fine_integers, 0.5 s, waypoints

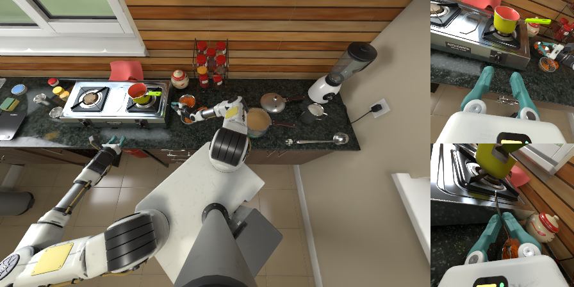R 592 -251 115, 96 21 -15, 26 -63 73, 1. L 533 111 234, 63 -63 -45, -70 -71 0, 29. Camera -17 -39 912, 26 -25 -93, -70 -71 0
59159,-25119,11494,18387,10672,17333,144,53292,11060,23440,22032,-9087,13538,2900

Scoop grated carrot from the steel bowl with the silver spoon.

59005,-23990,9108,17239,12934,15352,0,53295,11062,23440,22030,-9086,13537,2900
